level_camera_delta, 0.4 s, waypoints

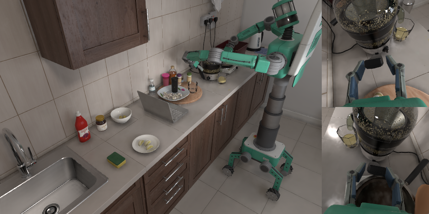R 563 833 2113, -56 70 -44, -62 0 78, 49. L 314 833 1917, 56 71 44, 62 0 -78, 54. Base. Camera 1875, -2 54 84, 100 4 0

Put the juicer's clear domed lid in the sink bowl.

R500484501500500499511 L501479501500500500506 B500500500
